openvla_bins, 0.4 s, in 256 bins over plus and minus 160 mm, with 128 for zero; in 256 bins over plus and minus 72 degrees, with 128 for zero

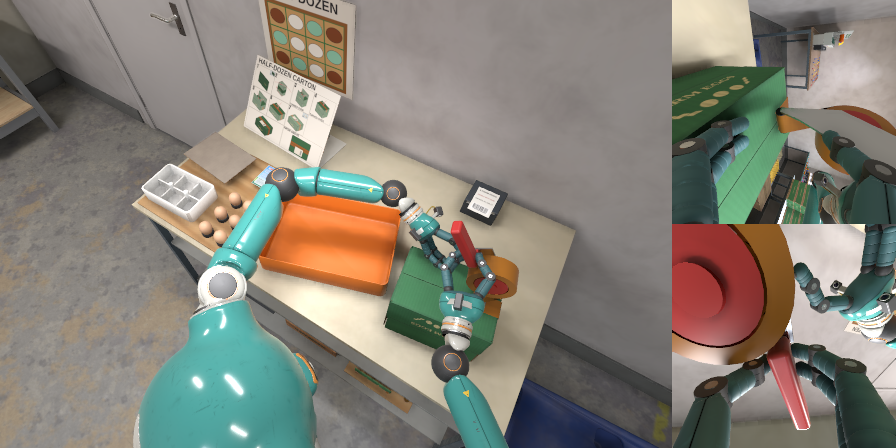R 299 75 838, 31 -87 39, -87 -10 48, 16, tips 0 -17 144, 12 14 145, -12 18 145. L 307 94 985, 67 74 -5, 27 -30 -91, 81, tips 0 52 146, 12 -46 147, -12 -47 148. Base. Camera 1117, -1 -56 -83

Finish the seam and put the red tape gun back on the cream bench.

87 115 138 127 129 126 3 128 128 128 128 128 128 128 128 128 128 127 129 127 127 128 191 128 128 128 128 125 128 128 126 126 128 128 128
